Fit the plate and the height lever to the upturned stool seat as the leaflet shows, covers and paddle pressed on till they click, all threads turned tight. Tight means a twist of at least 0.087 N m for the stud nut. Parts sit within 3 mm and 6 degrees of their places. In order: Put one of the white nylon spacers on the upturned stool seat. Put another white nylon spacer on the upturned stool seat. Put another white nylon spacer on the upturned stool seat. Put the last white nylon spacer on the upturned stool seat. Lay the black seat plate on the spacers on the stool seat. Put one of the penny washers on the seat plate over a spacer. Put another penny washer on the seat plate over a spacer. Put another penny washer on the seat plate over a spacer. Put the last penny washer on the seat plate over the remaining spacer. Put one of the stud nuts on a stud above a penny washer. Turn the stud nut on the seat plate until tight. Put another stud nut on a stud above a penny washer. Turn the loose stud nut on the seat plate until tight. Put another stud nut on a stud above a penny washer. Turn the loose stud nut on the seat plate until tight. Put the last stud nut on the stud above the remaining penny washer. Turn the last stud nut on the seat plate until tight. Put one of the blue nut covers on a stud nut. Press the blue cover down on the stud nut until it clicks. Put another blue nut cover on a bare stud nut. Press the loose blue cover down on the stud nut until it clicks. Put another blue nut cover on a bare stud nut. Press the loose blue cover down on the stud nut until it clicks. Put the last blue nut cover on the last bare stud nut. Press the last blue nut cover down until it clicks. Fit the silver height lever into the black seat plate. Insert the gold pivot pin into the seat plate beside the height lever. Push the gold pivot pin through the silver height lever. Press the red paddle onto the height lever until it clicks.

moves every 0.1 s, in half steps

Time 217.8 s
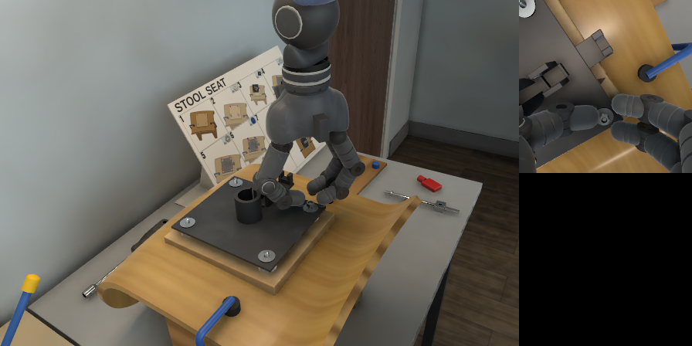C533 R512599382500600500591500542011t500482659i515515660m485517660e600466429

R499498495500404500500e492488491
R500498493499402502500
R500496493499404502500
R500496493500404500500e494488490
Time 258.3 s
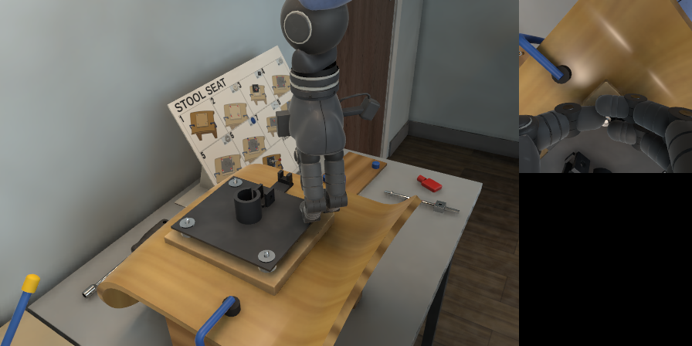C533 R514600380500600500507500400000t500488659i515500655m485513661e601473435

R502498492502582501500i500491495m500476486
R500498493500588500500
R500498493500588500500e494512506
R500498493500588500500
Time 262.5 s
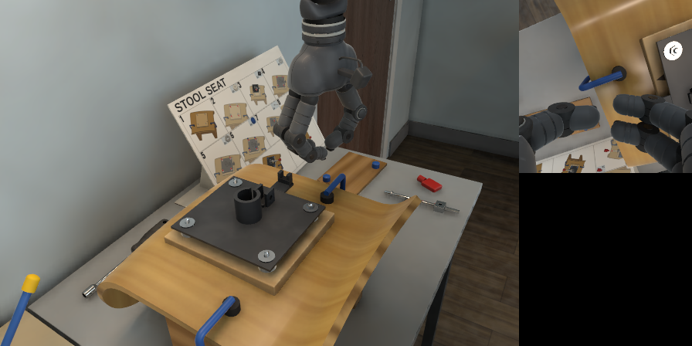C533 R521592408500600499418499443012t500483659i515517660m485517660e623472435

R533516604502436501500t500499500
R530534600502438501500
R529548595503438499500
R526562584503438499500
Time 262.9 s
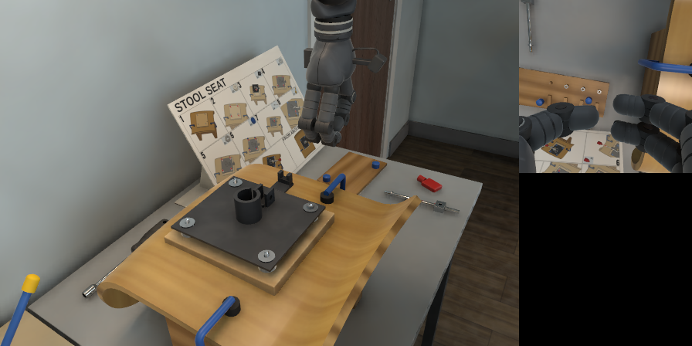C533 R527599430500600499452499412012t500482659i515517660m485517660e630471434

R522574575502436501500
R518586561502438501500
R516594553503438502500
R514596547502438501500
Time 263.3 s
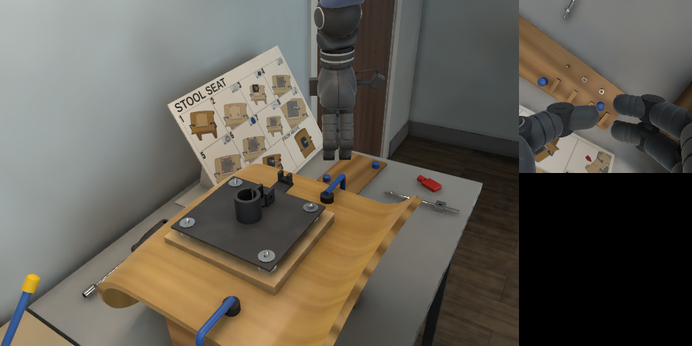C533 R531618445500600499497499400013t500482659i515517660m485517660e627475437

R514592545502440501500
R513586537502446501500
R511574529502454501500
R508558518502468501500
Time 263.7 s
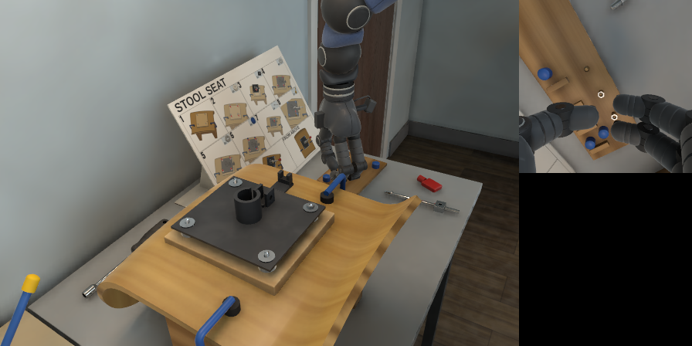C533 R534637454501600499536499407013t500482659i515517660m485517660e620481441

R504544509502482501500
R501522503
R503504499502498501500
R502496497
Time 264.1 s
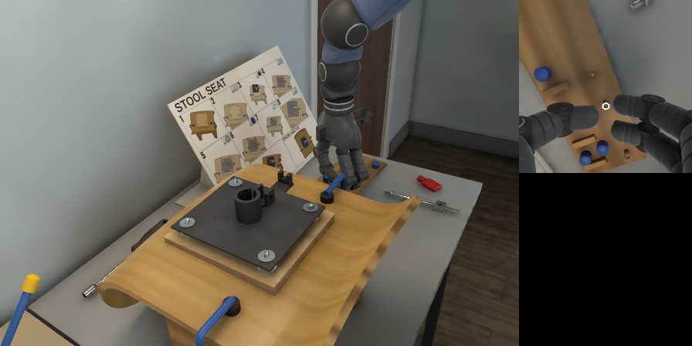C533 R534643455501600500544499410013t500482659i515517660m485517660e617483442

hold
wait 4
R501496498
hold
hold
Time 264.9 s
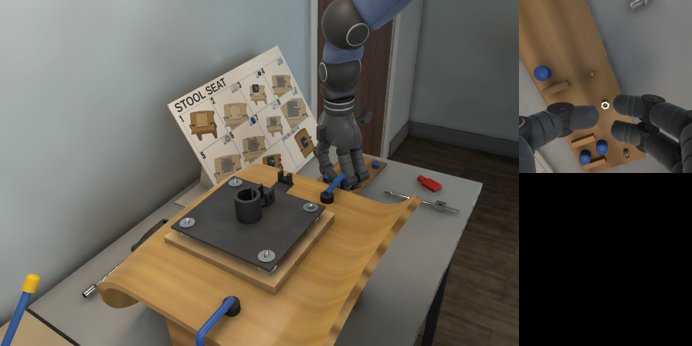C533 R534643455500600500544500410013t500482659i515517660m485517660e617483442

R500512500
R499528497500502500500
R499536497
R501534498
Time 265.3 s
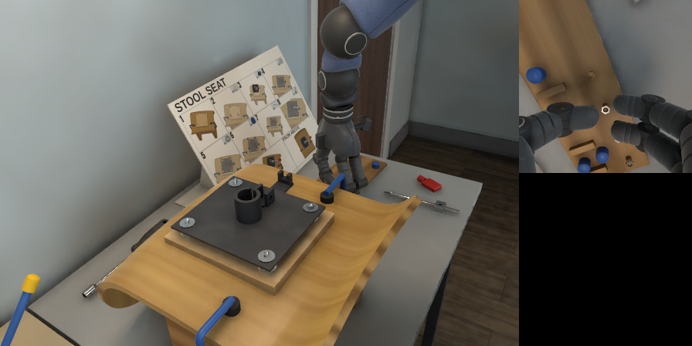C533 R534648455500600500543500410013t500482659i515517660m485517660e615486444

R503526499
R502516497
R502506497
R501500498
